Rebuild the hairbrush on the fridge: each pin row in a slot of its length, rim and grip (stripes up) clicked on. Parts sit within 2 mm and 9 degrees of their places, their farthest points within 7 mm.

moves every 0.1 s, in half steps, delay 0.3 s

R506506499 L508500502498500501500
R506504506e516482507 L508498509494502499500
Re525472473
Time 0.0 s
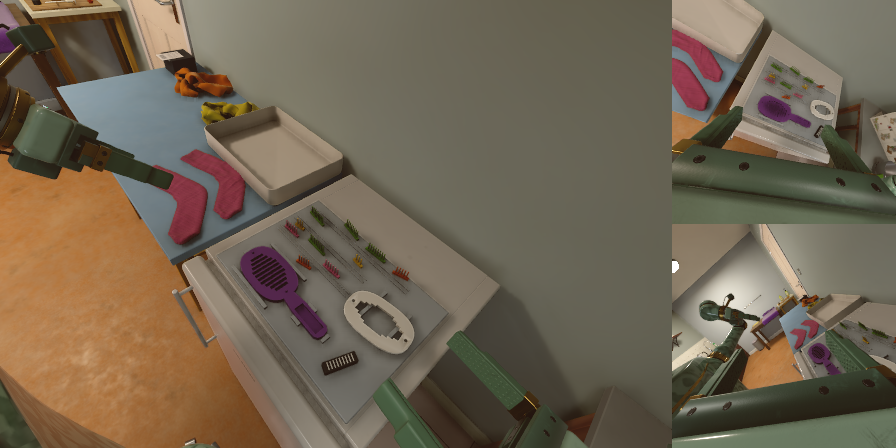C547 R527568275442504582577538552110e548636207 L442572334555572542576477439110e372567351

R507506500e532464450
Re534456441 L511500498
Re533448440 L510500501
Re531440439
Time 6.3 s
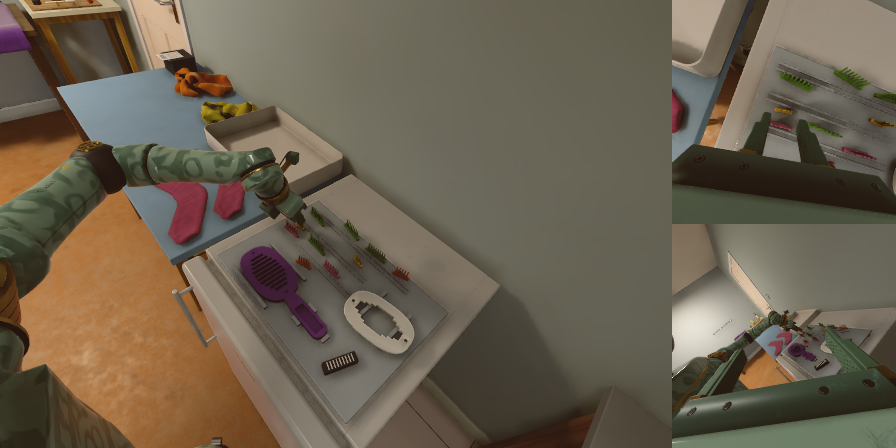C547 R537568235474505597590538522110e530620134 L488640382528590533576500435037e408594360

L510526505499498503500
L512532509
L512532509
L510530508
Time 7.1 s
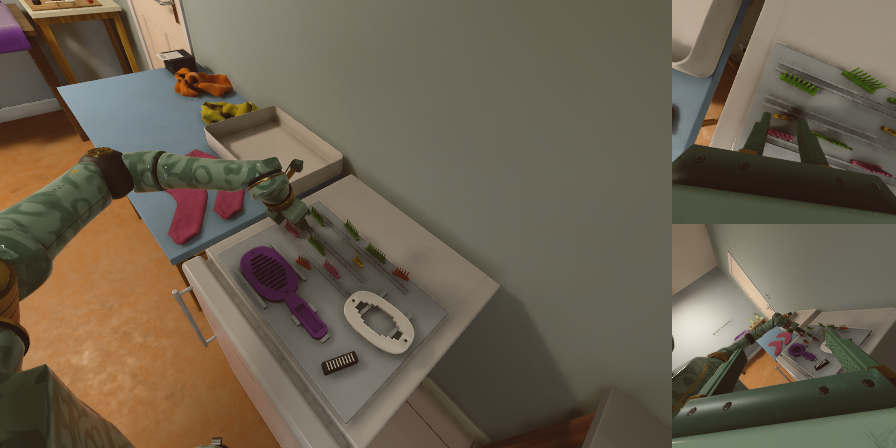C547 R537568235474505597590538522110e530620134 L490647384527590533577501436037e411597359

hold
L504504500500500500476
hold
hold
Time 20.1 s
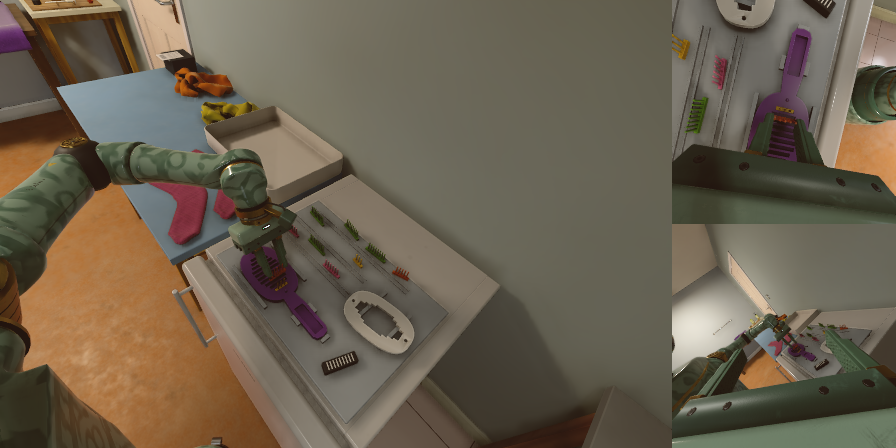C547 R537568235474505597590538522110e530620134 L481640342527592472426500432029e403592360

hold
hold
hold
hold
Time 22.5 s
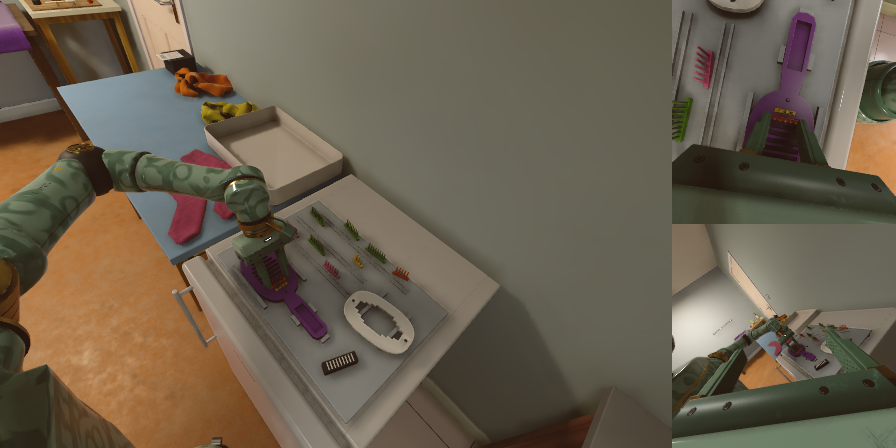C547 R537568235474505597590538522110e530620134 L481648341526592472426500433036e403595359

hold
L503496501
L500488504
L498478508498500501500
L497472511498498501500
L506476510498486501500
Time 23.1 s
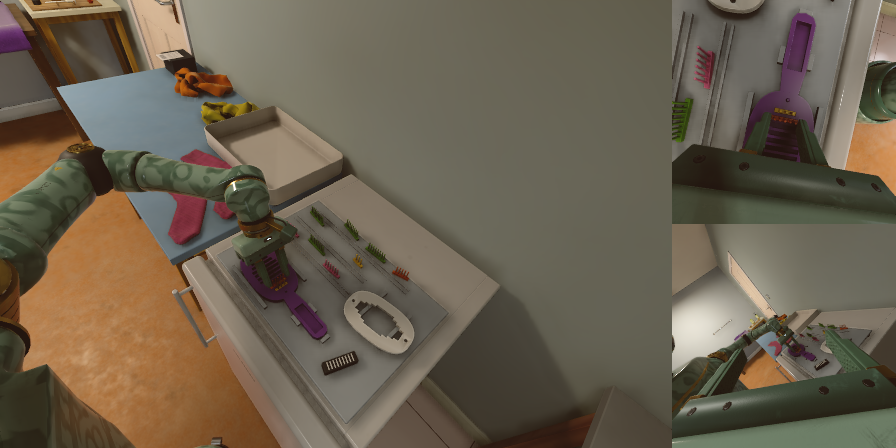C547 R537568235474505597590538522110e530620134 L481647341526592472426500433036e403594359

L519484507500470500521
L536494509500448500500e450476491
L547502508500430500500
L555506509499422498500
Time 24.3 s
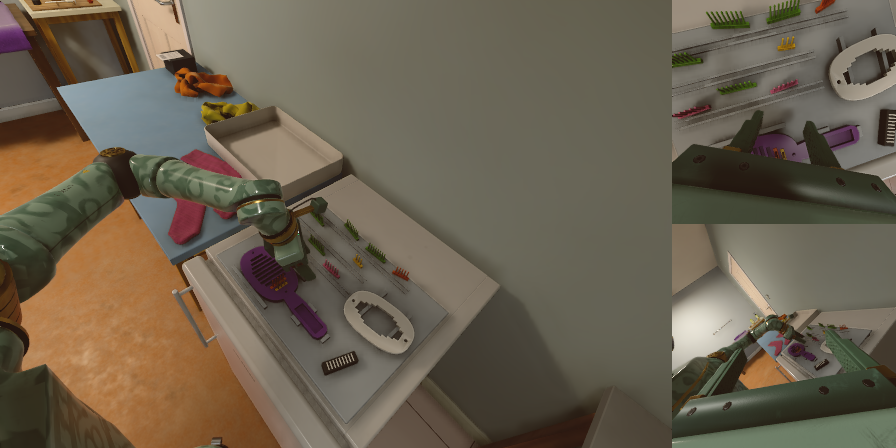C547 R537568235474505597590538522110e529620134 L500640347538592513531500405057e419597360

L518504503500478500500e461486510
hold
hold
hold
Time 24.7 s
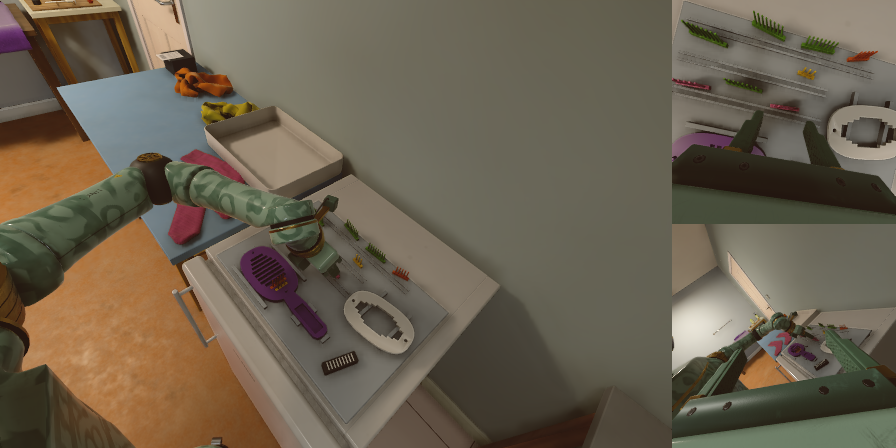C547 R537568235474505597590538522110e529620134 L508640348529591529570500429057e434596357

L509514504
L513524506
L515532509
L516534511500498500500e442508512
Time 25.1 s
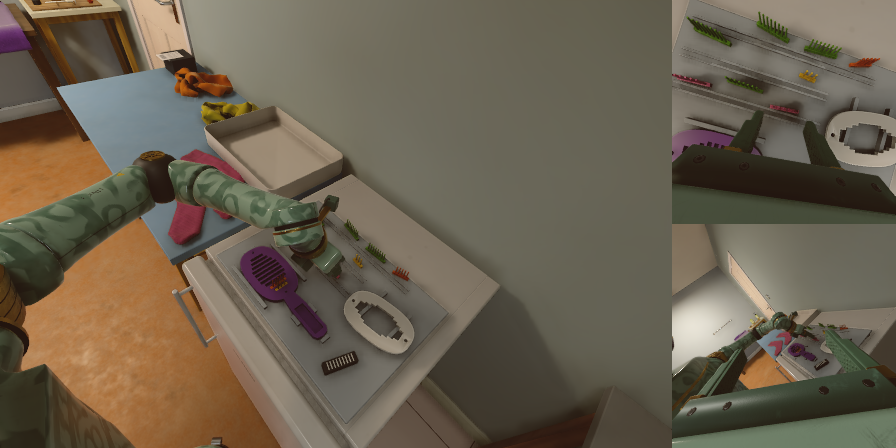C547 R537568235474505597590538522110e529620134 L508640349529591530573500431057e435595357

L514530508e445500513
L511524507e440498513
L509516504e438498514
L507512503
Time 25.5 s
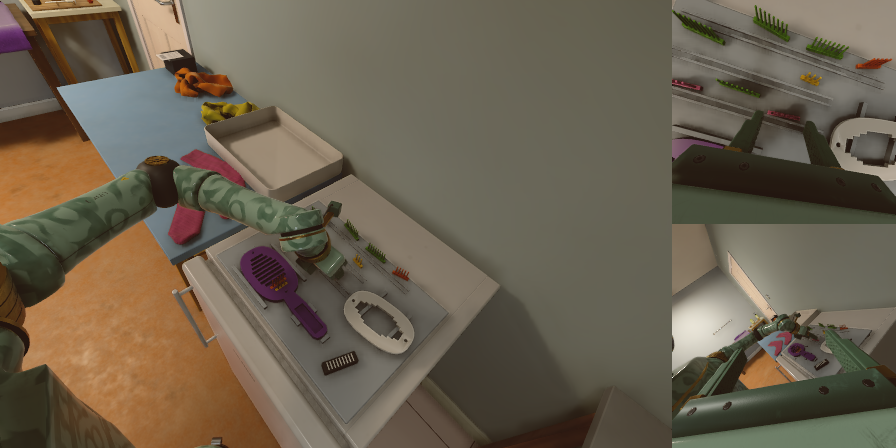C547 R537568235474505597590538522110e530620134 L510646351528591531573500432057e436597357

hold
hold
L506504499498500501477
hold
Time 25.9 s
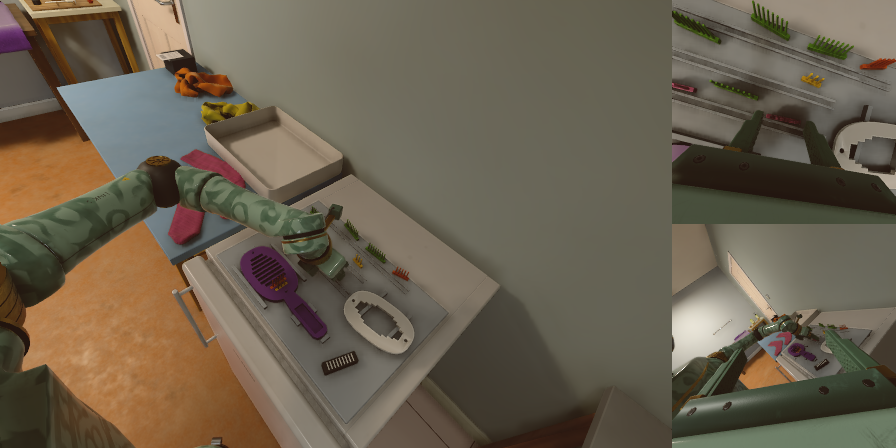C547 R537568235474505597590538522110e530620134 L511648351528591531573500432057e436597357

hold
hold
hold
L506506501500500500492
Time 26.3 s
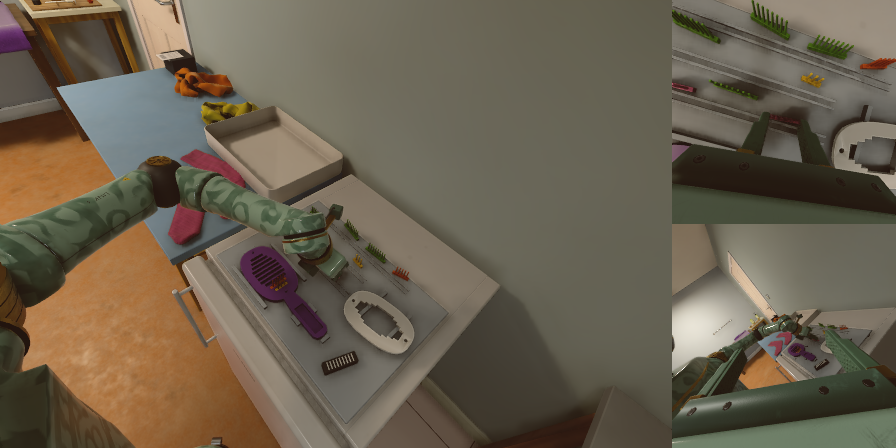C547 R537568235474505597590538522110e530620134 L511648351528591530573500432039e436597357

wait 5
L506506501
hold
hold
L506496501
L506482501
L504466500
L502458499498506501500
L492464498498522501500
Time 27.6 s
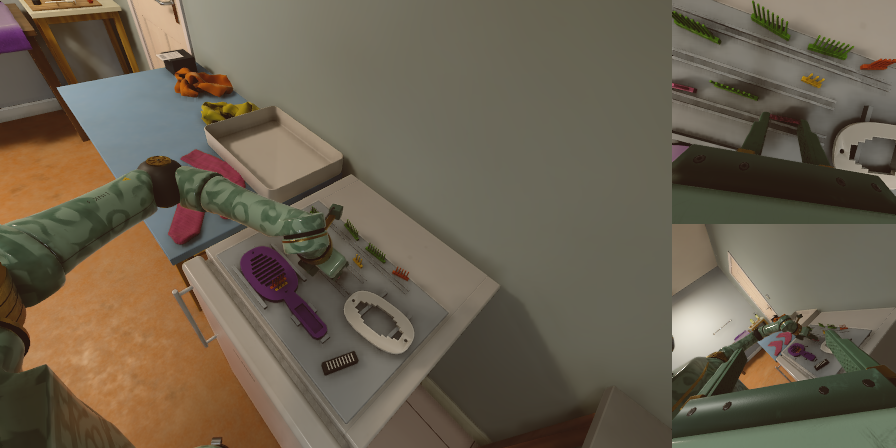C547 R537568235474505597590538522110e530620134 L511648351528591531573500432039e436597357

L481474495499540498500
L464488491499562498500
L450500488498582501500
L444506485498592501500
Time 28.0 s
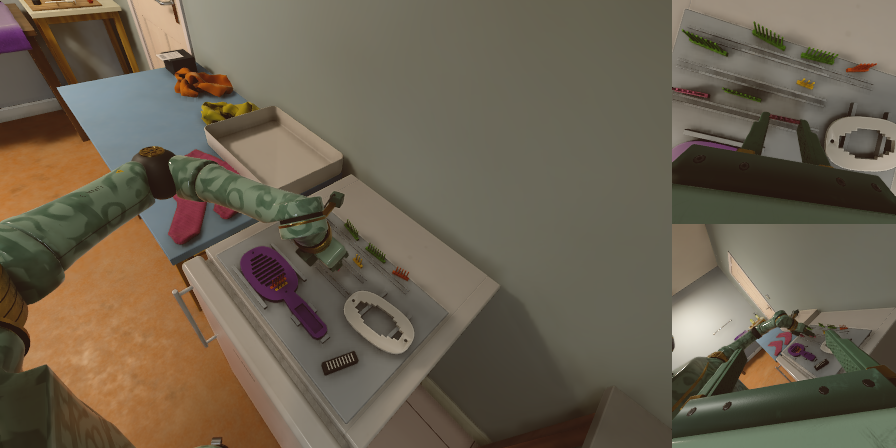C547 R537568235474505597590538522110e530620134 L510639351530591528568500427039e434593358

L444506485497594499500
L444504485497592499500
L444504485497592499500
L446504484498590501500
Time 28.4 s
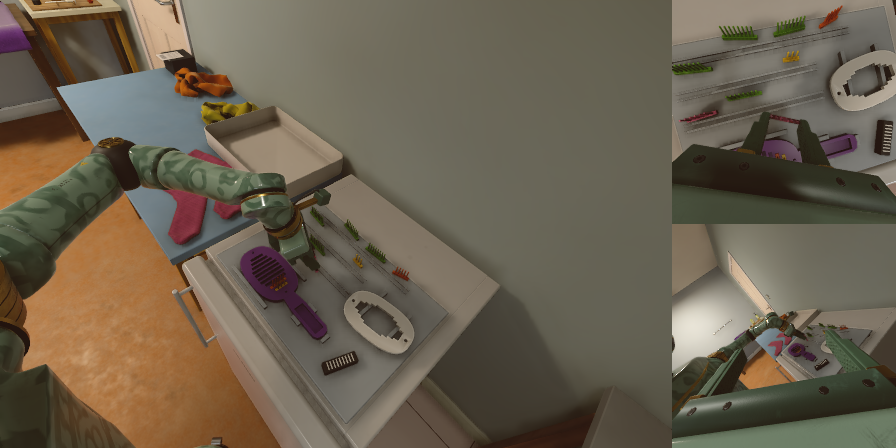C547 R537568235474505597590538522110e530620134 L499637349541591508518500402039e415591361

L448508485498584501500
L464516487498564501500
L480524491498542501500
L496530493498520501500
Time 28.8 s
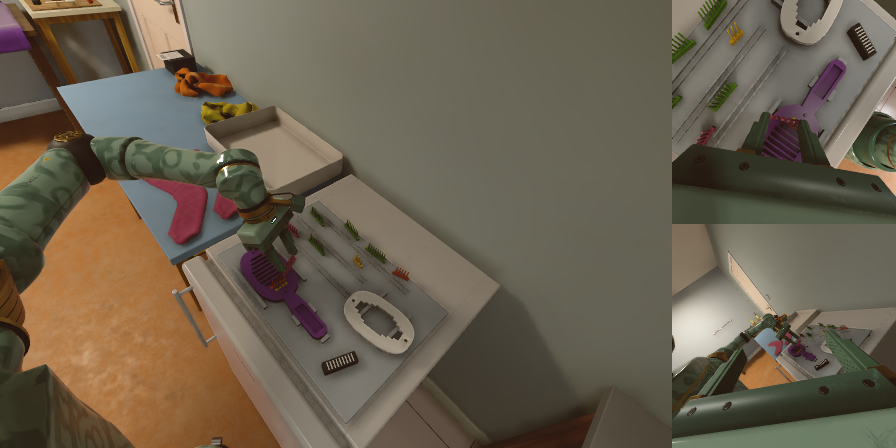C547 R537568235474505597590538522110e530620134 L485637346537591480452501412039e401589360

L504532495
L508526498
L506520499
hold
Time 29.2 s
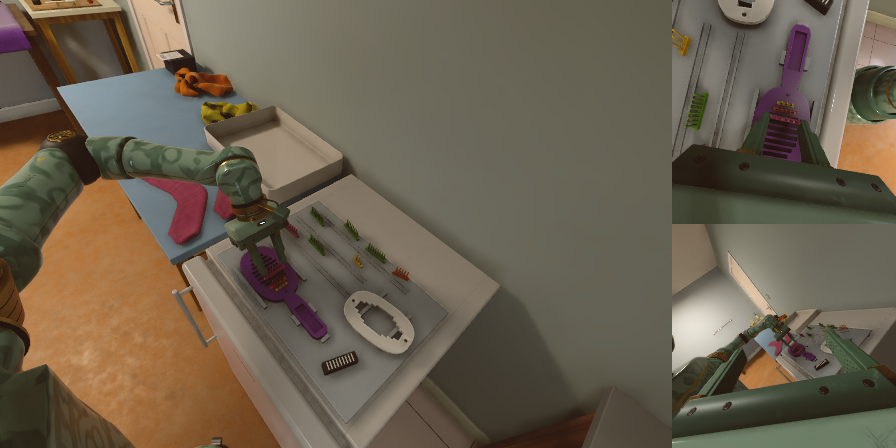C547 R537568235474505597590538522110e530620134 L479641343529590469426500433039e400589359

hold
L506504499500502500500
hold
hold
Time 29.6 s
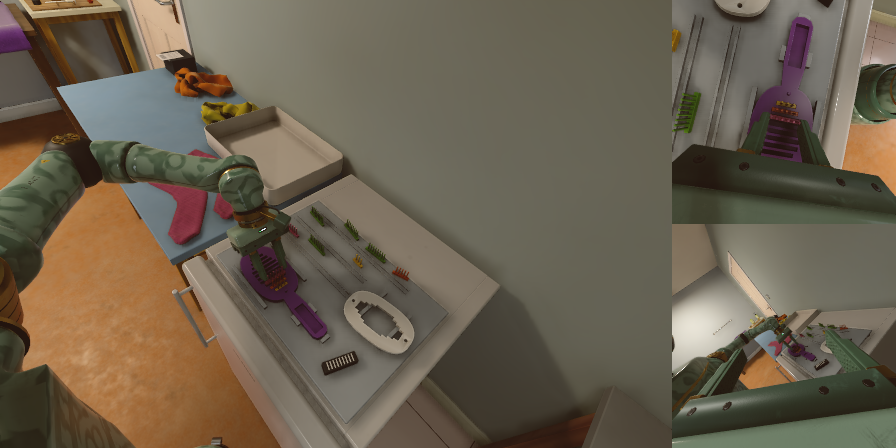C547 R537568235474505597590538522110e530620134 L479644343529590469426500433039e400590359

hold
hold
hold
L505504497
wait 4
L503506498
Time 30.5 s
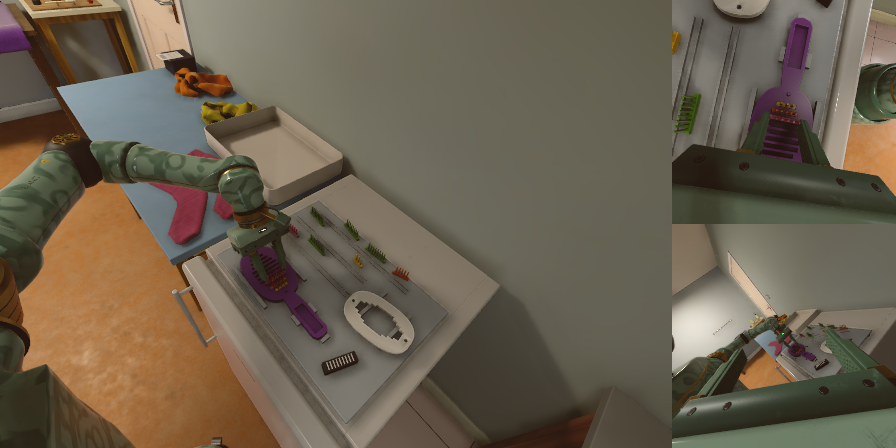C547 R537568235474505597590538522110e530620134 L480644343529590469425501433039e400590359

L502508499
L502510499499498503500
L503512498
L506512499
L506514499500502500500
L504514500
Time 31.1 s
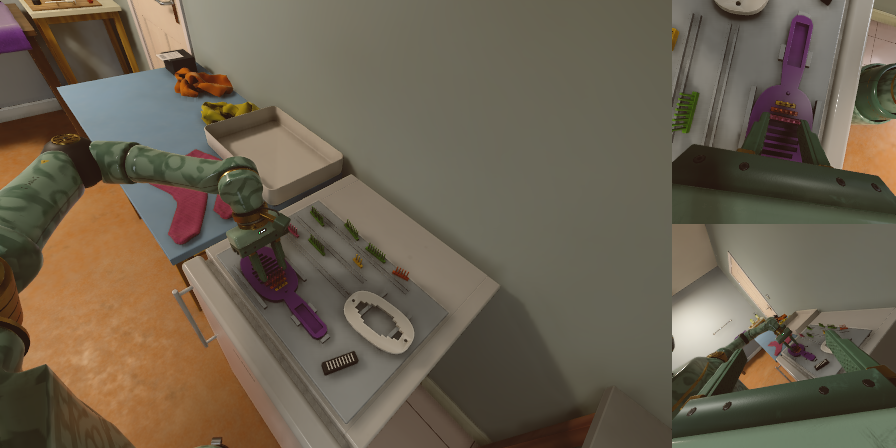C547 R537568235474505597590538522110e530620134 L479645343528591469426500433039e400590359

L504510500
hold
hold
hold
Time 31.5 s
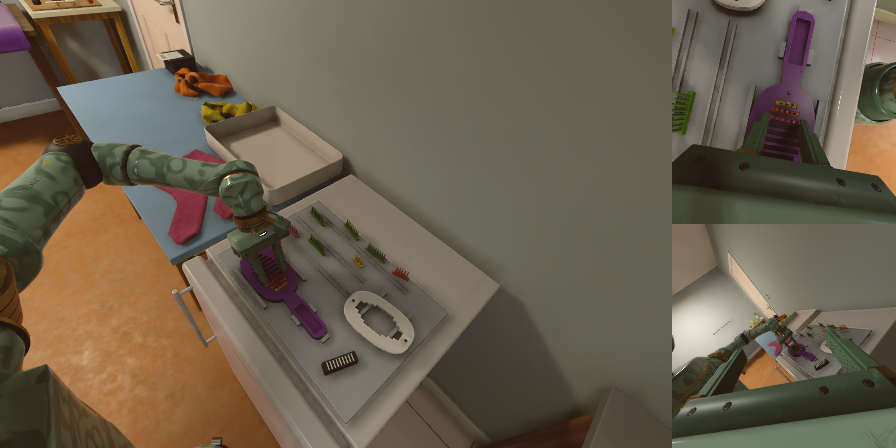C547 R537568235474505597590538522110e530620134 L479647343529591469426500433039e400591359

L504506500498500501510
L504506500498500501507
hold
L505504497
L505504497
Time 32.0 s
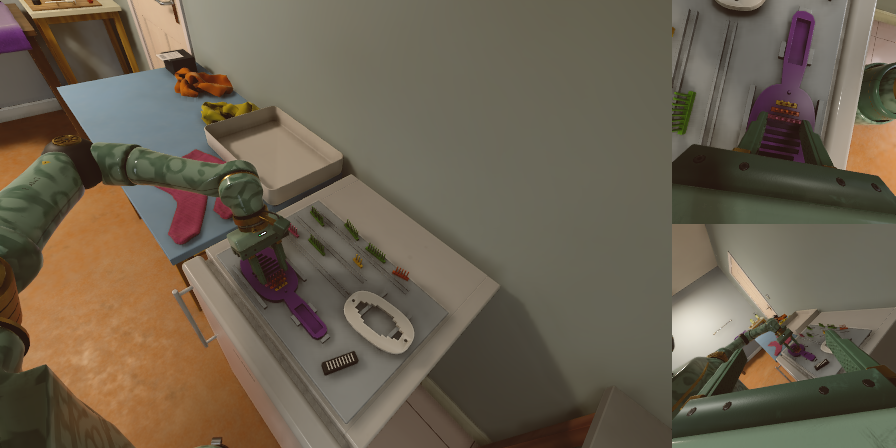C547 R537568235474505597590538522110e530620134 L479647343529590469426500433048e400591359

hold
hold
L503496501
L500488504
L496478509
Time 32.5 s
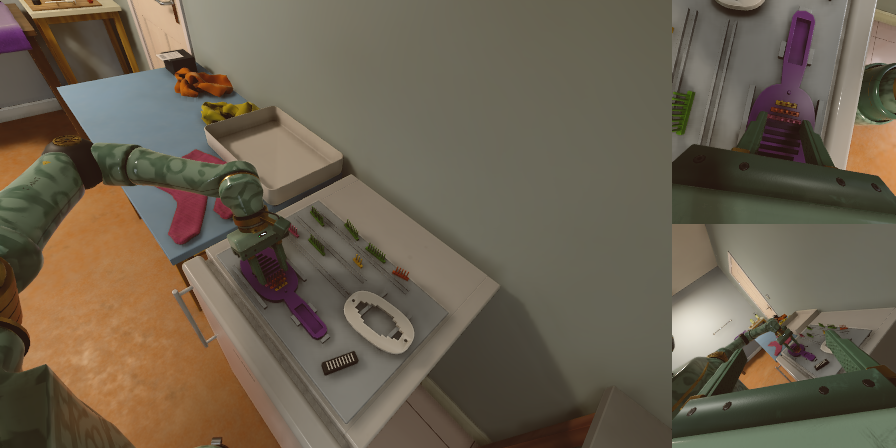C547 R537568235474505597590538522110e530620134 L479647343529590469426500433046e400591359

L496472512499496503500
L506476517499480503500
L520484525500460500521
L534496533500438500500
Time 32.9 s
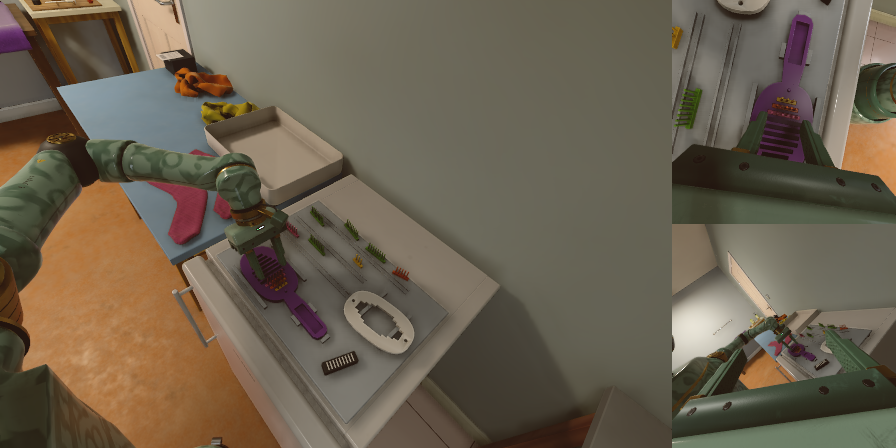C547 R537568235474505597590538522110e530620134 L478643345529591469426500432046e399590359

L542504538501420502500
L548506541501412502500e464484491
L548506541498412501500
L548506541500410500500
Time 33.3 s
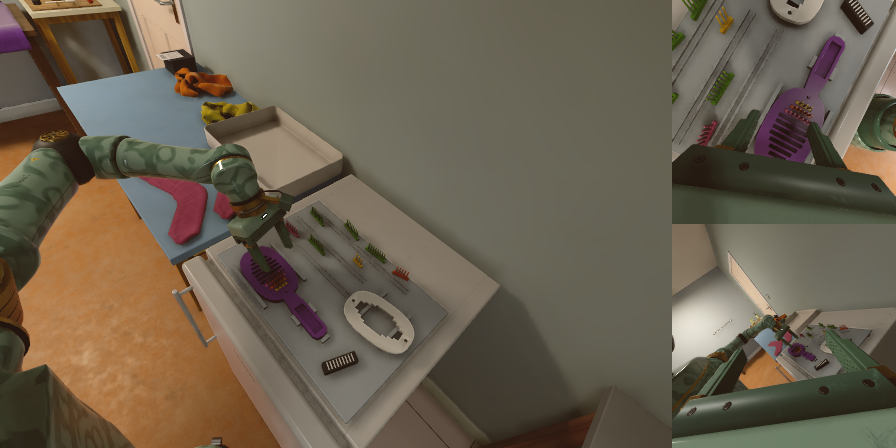C547 R537568235474505597590538522110e530620134 L482640351538591481455500410067e397589359

L548508541501410502500
L547508539501416502500
L541506533501426502500
L531504523500448500500
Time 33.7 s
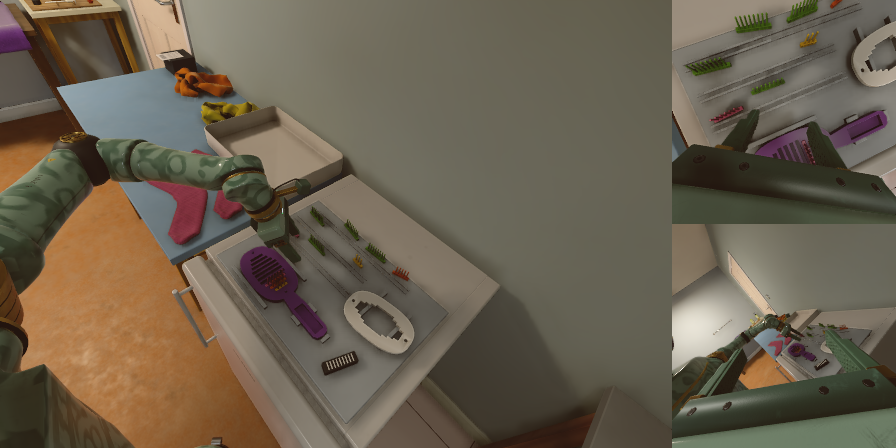C547 R537568235474505597590538522110e529620134 L492640360541591509521500402067e404589360

L517506513500472500500
L508506505501488502500
hold
hold
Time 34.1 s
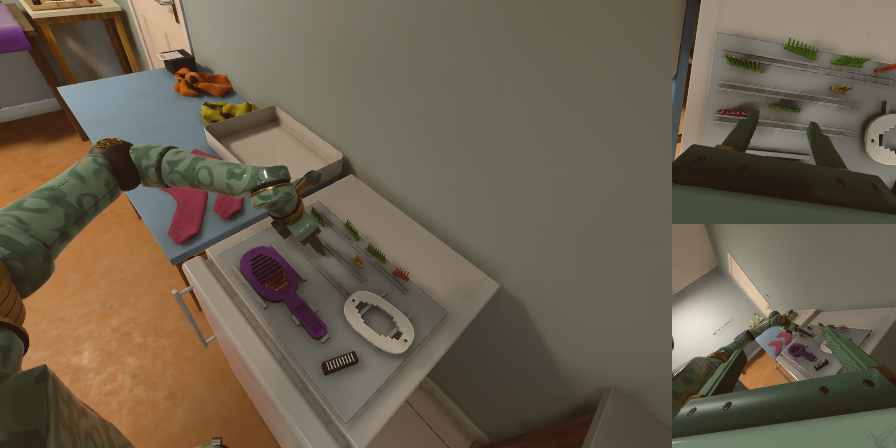C547 R537568235474505597590538522110e529620134 L498640366533591526562500422067e417592360

L507506500
hold
hold
L508514502
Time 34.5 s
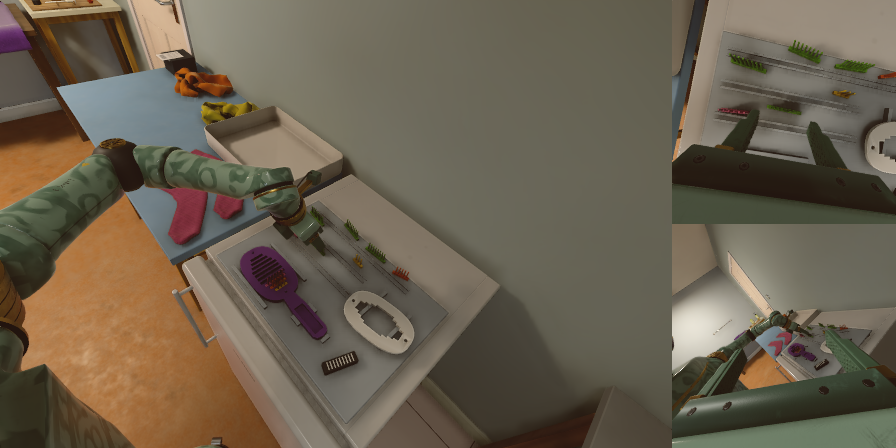C547 R537568235474505597590538522110e529620134 L499640366532591528565501424067e418592360

L512526504
L514534508497502499500
L514534508
L514530508
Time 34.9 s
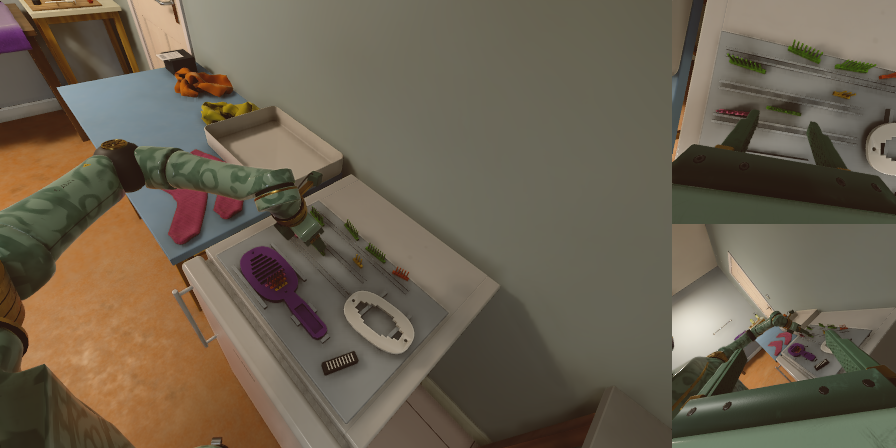C547 R537568235474505597590538522110e529620134 L499641367532591528565501424067e419592360

L513526506
L511518503
L507512500
L506508501
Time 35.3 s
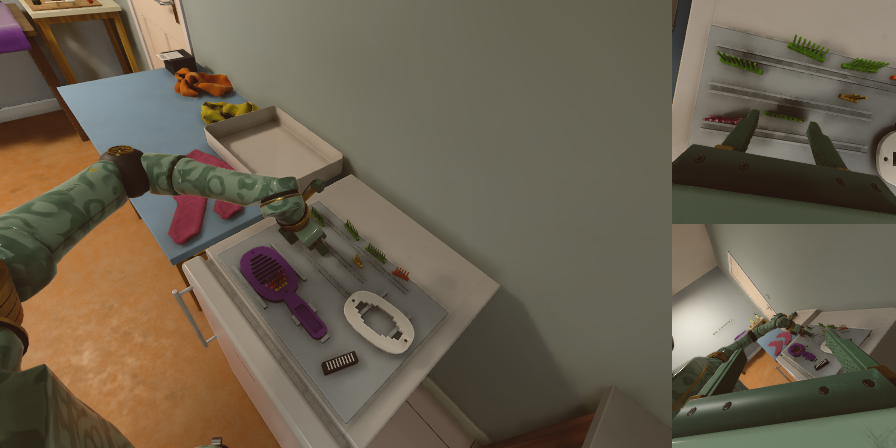C547 R537568235474505597590538522110e529620134 L501647368532591527564500423067e420595360

hold
hold
L504506500500500500476
hold
hold
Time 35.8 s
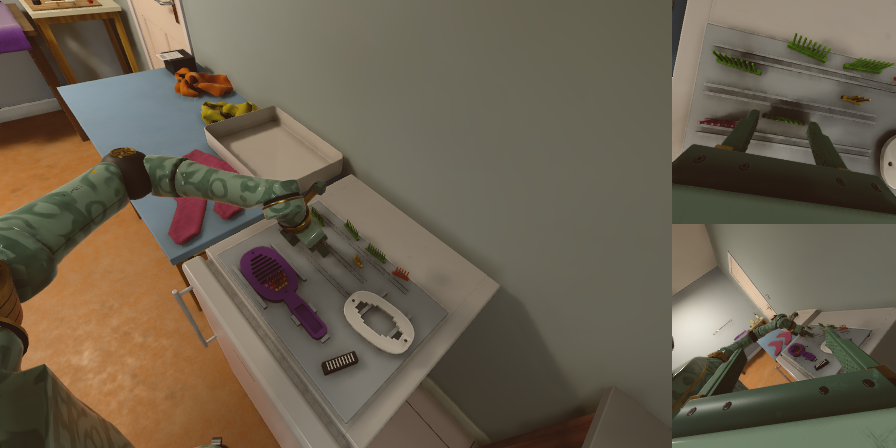C547 R537568235474505597590538522110e529620134 L502649369533591527564500423067e420596360

hold
hold
L504504500500500500492
hold
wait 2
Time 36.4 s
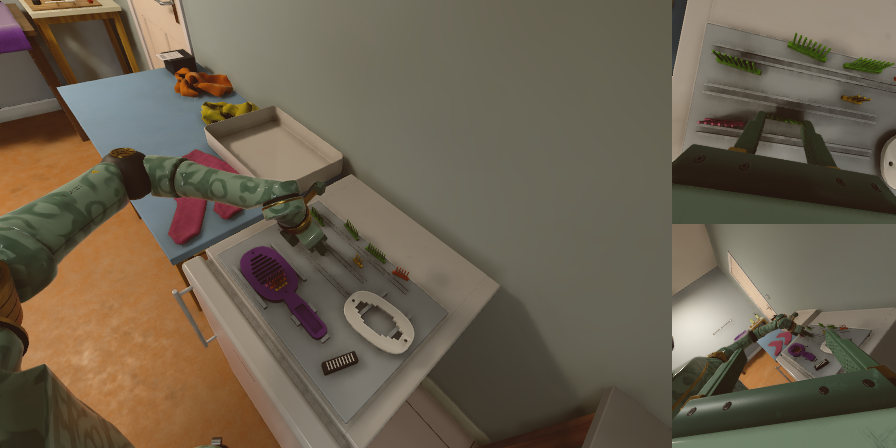C547 R537568235474505597590538522110e529620134 L502649368533591527564500423050e420596359

L507494500
L507480500
L504466500
L502460496498504501500
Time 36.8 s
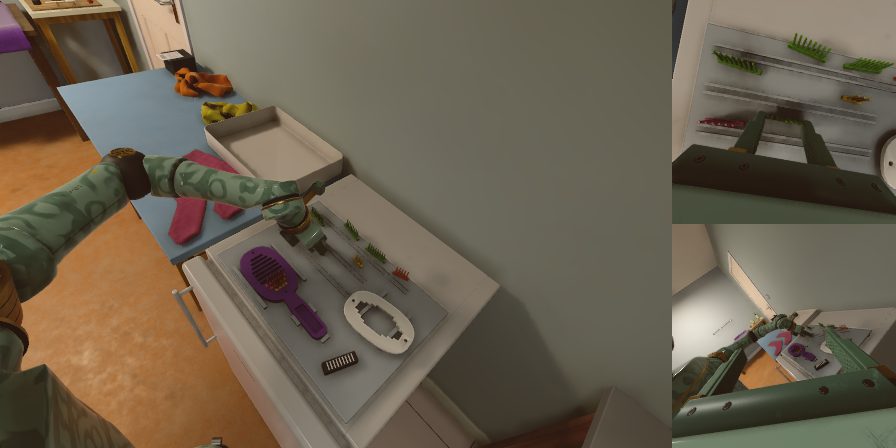C547 R537568235474505597590538522110e529620134 L502649368533590527564500424050e420596360

L495464489498520501500
L486474481498538501500
L473488472498558501500
L464500464498574501500
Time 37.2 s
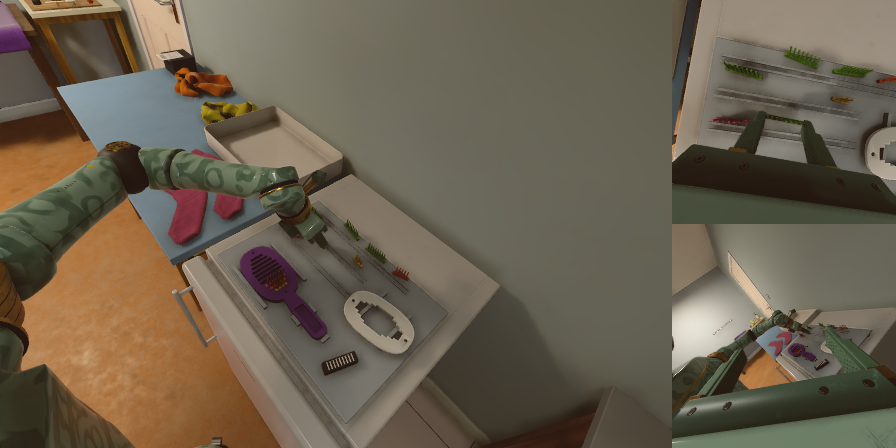C547 R537568235474505597590538522110e529620134 L501640368534590526562500421050e420593360

L459504457498584501500
L457504453497588499500
L457504453497588499500
L458504455497586499500
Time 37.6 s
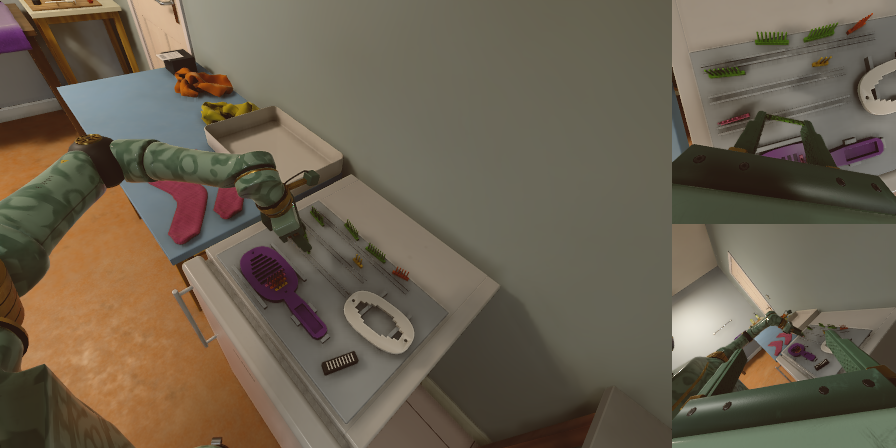C547 R537568235474505597590538522110e529620134 L494637361541591509520500402050e409590360

L461506456497586502500
L463508459497578502500
L475516466498558501500
L486524478498538501500
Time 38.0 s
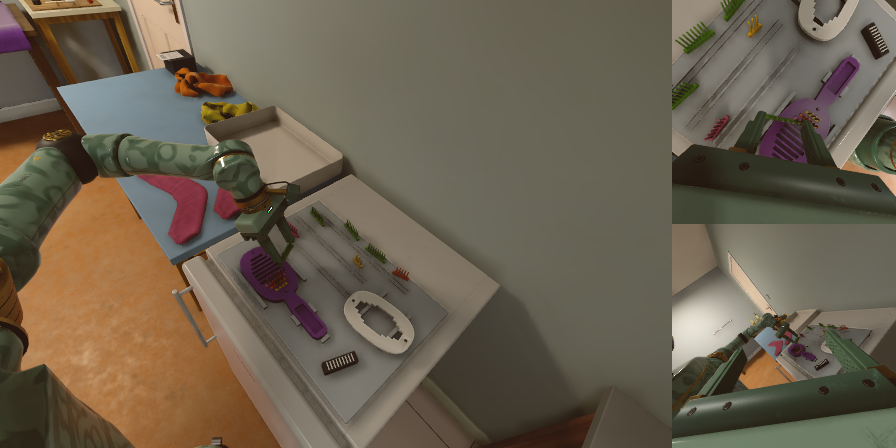C547 R537568235474505597590538522110e529620134 L483637352539590482457500410050e399588359

L497530488
L506530494498506501500
L507526496
L505520497
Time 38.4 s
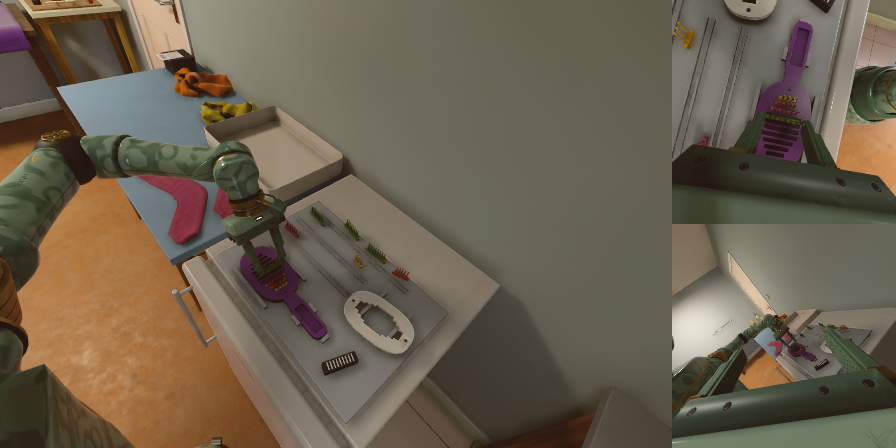C547 R537568235474505597590538522110e529620134 L477640346529590468426499432050e398588359

L506512499
hold
hold
hold
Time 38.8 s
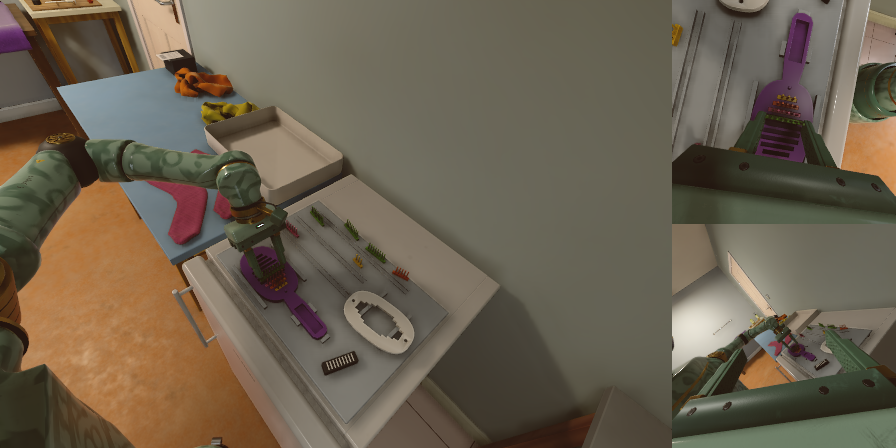C547 R537568235474505597590538522110e529620134 L478644345528590468426499433050e398590359

hold
L503506498
L503508498
L503510498
L503514498
L503516498
L504514500
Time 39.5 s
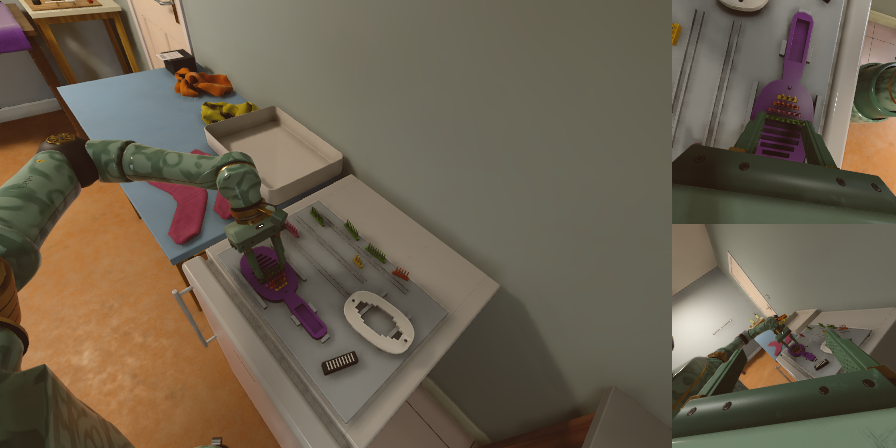C547 R537568235474505597590538522110e529620134 L478644345528590468426499433050e398590359

L506512499
L506514499
L504512500
hold
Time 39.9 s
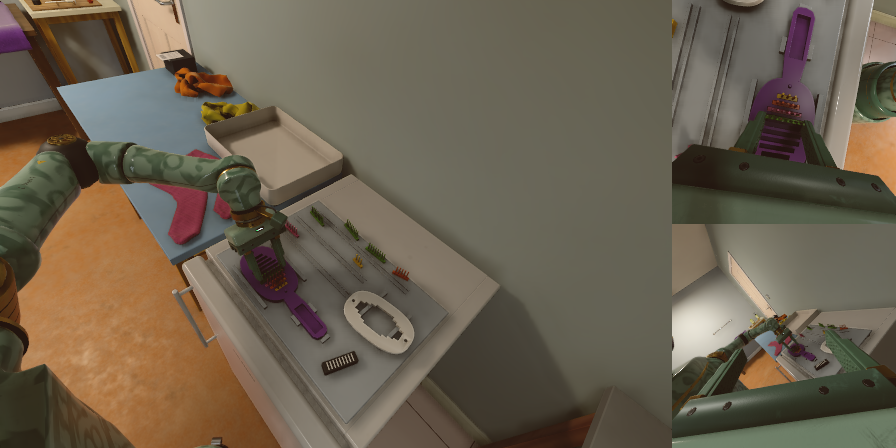C547 R537568235474505597590538522110e529620134 L477646345528590468426499433050e398590359

hold
hold
L505506497499500503510
L505506497499500503507
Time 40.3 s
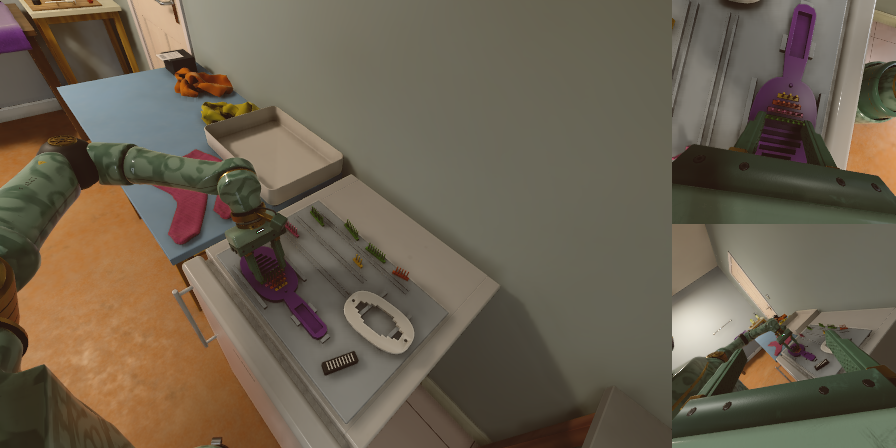C547 R537568235474505597590538522110e529620134 L478648345529590468426500433050e398591359

hold
L504504500
hold
hold
L503496501
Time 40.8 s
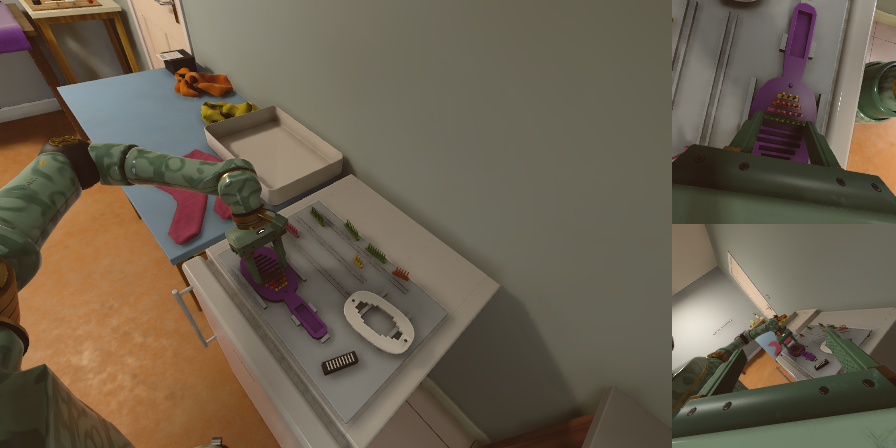C547 R537568235474505597590538522110e529620134 L478648345528590468426499433057e398591359

L500488504
L496478509
L498472515500496500500
L506476529500482500500
L518484545500462500511
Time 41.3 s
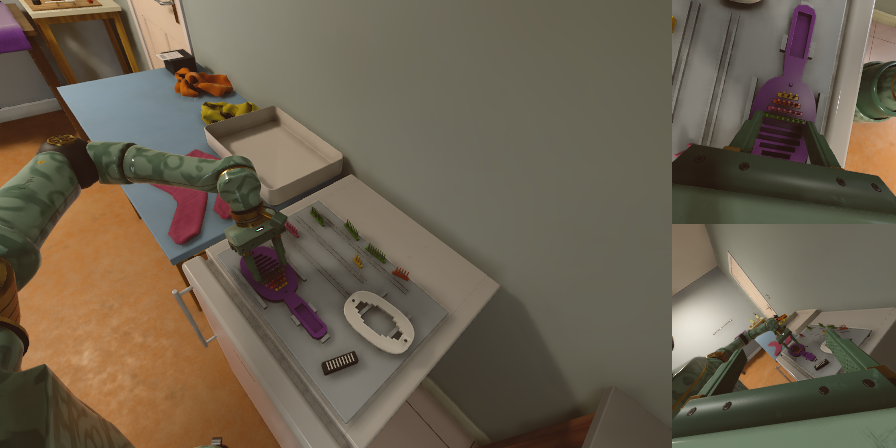C547 R537568235474505597590538522110e529620134 L477646345528590468426499433057e398590359

L534494563500440500500
L544502579500424500500e461478491
L549506585499418498500e470484493
L550506589501414497500
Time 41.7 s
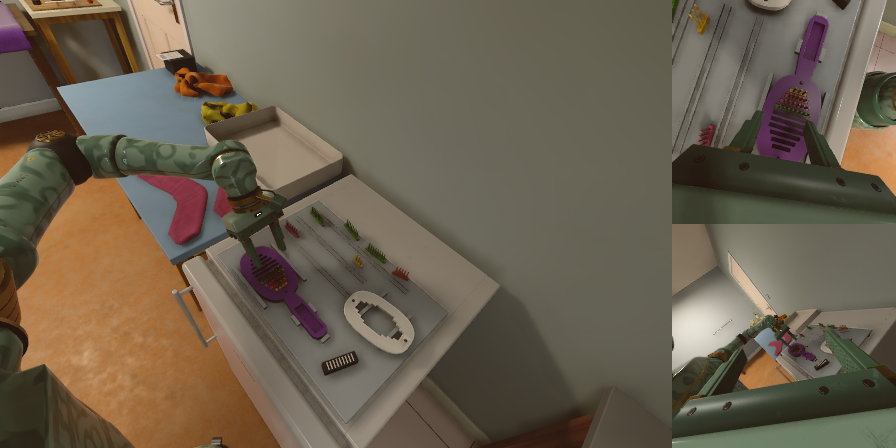C547 R537568235474505597590538522110e529620134 L478640352533590473437500423059e396588358

L549506587502414499500
L549506587502414499500
L547506581502420499500
L542506573502428499500
